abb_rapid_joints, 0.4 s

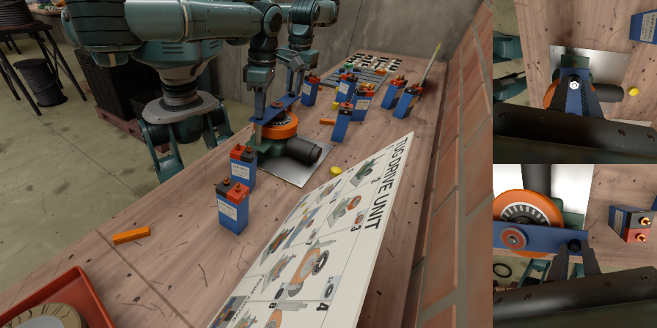R joints 100 5 -94 99 -81 85 -124, 360 63 1036, 0 0 -100, 61 -79 0, 21. L joints 91 71 -83 138 -84 94 167, 303 247 1036, 0 -1 -100, 98 17 0, 21. Torso joints 440. Base. Camera 789 -303 1315, -62 46 -64, 59 80 1
T_ROB_R: MoveAbsJ [99.7,5.1,-94.1,99.1,-81.1,85.3,-124.3], vmax, fine, tool0;
T_ROB_R: g_MoveTo 21.1;
T_ROB_L: MoveAbsJ [90.6,71.3,-83.4,138.2,-84.4,94.3,167.2], vmax, fine, tool0;
T_ROB_L: g_MoveTo 21.1;
Set_torso [440.0];
Set_base [0.0,0.0,0.0];

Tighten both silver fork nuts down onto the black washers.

T_ROB_R: MoveAbsJ [99.7,5.1,-94.2,99.0,-81.1,85.3,-124.2], vmax, fine, tool0;
T_ROB_R: g_MoveTo 0.1;
T_ROB_L: MoveAbsJ [90.6,71.3,-83.4,138.3,-84.5,94.3,167.1], vmax, fine, tool0;
T_ROB_L: g_MoveTo 0.1;
